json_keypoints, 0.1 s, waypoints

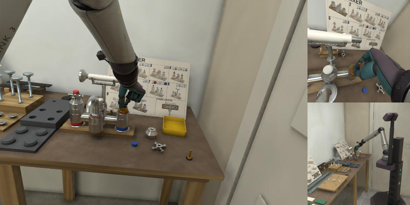R 643 -12 129, 10 28 -95, 98 -22 4, 7, tips 17 31 125, 15 61 125, 7 45 63, -10 43 56, -22 42 51. Base. Camera 35 -284 407, 90 23 -36, 29 -95 12
{"arm": {"points": [631.2, -46.0, 243.8, 630.1, -9.0, 128.9, 656.0, -14.8, 129.9], "thumb": [16.7, 31.4, 124.5], "index": [15.5, 60.8, 125.3], "middle": [6.7, 45.0, 62.8], "ring": [-10.1, 42.6, 56.0], "little": [-21.9, 41.7, 51.1]}, "base": [0.0, 0.0, 0.000]}

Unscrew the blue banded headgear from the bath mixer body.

{"arm": {"points": [653.2, -50.3, 243.1, 636.6, -16.6, 128.6, 655.7, -10.6, 129.4], "thumb": [16.2, 46.9, 119.5], "index": [17.5, 48.4, 121.3], "middle": [6.7, 45.0, 63.2], "ring": [-9.6, 41.6, 57.1], "little": [-21.2, 40.5, 52.3]}, "base": [-0.1, -0.7, 0.000]}
